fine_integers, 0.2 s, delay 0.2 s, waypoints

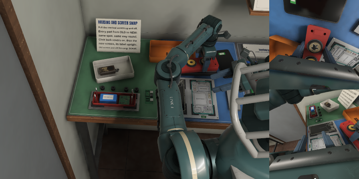R 364 4 148, 20 84 -51, 97 -23 -1, 52. L 562 -30 45, 0 -1 -100, -100 6 0, 59. Base. Camera -308 417 1010, 62 -11 -77, -17 -98 0
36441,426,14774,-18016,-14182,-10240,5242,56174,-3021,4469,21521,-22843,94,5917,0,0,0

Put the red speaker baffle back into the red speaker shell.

36495,440,14777,-18079,-14166,-10230,5242,56174,-3011,5978,21478,-22983,19,4923,-4,-3,0
